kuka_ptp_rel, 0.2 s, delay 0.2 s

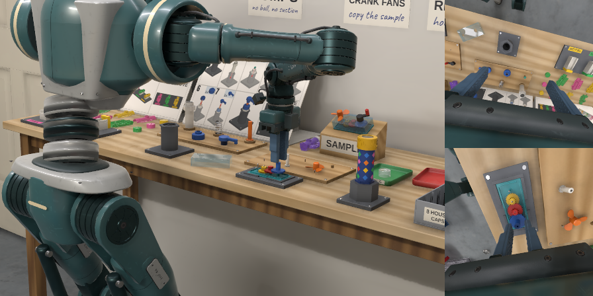R joints 87 58 -107 117 -100 74 -29, 387 -243 65, 0 -1 -100, 100 0 0, 23. L joints 107 49 -85 109 107 -103 63, 410 198 305, 0 0 -100, 0 100 0, 110. Torso joints 402. Base. Camera -1061 -1267 562, 74 62 -26, 64 -77 1

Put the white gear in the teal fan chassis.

R: PTP_REL {A1 -0.19, A2 -5.94, A3 0.51, A4 -8.09, A5 2.06, A6 -0.38, A7 -2.38}
L: PTP_REL {A1 -0.30, A2 0.16, A3 -0.16, A4 0.39, A5 -0.30, A6 0.36, A7 0.12}
SET_torso({t1 3.5})
